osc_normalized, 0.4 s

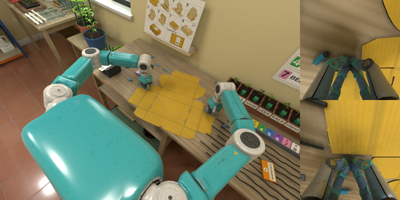R 622 -217 13, 9 2 -100, 52 85 6, 2, tips 0 -7 123, 6 0 123, 0 8 124, -8 0 124. L 519 199 12, 9 1 -100, 85 -52 8, 1, tips 0 7 124, 8 0 123, 0 -7 123, -8 0 123. Base. Camera 7 -234 733, 48 38 -79, 64 -77 3

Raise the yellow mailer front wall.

[-0.147, -0.017, 0.032, 0.001, 0.002, -0.073, 1.00, 0.000, -0.005, 0.007, 0.024, 0.000, 0.006, 0.000, -0.003, -0.007, 0.000, 0.000, 0.000, -0.022, 0.002, 0.025, 0.000, 0.009, -0.077, 1.00, 0.000, 0.000, 0.000, -0.001, 0.000, 0.001, 0.000, 0.000, 0.000, -0.007, 0.000, 0.006, 0.000, 0.000, 0.000]
